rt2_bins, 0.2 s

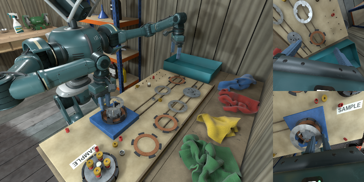R 374 -120 140, -1 -5 -100, -1 -100 5, 22. L 401 457 224, 1 0 -100, -71 70 -1, 110. Base. Camera 822 -421 567, -54 63 -56, 76 65 -1

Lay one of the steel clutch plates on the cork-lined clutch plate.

0 129 130 117 114 127 130 254 128 128 128 128 128 128 0 128 128 128
